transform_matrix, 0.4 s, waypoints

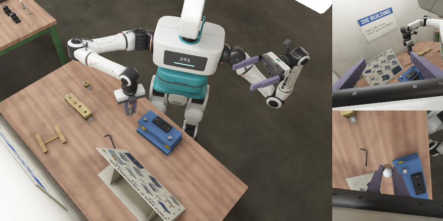R 373 -217 199, 3 -2 -100, -55 83 -4, 26. L 282 250 491, 51 -85 -15, -85 -47 -22, 128. Base. Camera 1023 2 1283, -54 -4 -84, -18 98 7
right matrix: -0.832 -0.554 0.029 0.373 -0.555 0.832 -0.024 -0.217 -0.011 -0.037 -0.999 0.199; gripper: 0.026
left matrix: -0.115 -0.853 0.508 0.282 -0.241 -0.473 -0.848 0.250 0.964 -0.220 -0.151 0.491; gripper: 0.128
base: 0.000 0.000 0.000

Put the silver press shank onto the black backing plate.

right matrix: -0.518 -0.854 0.052 0.358 -0.856 0.517 -0.031 -0.072 0.000 -0.061 -0.998 0.192; gripper: 0.000
left matrix: -0.116 -0.854 0.508 0.282 -0.240 -0.472 -0.848 0.251 0.964 -0.220 -0.150 0.491
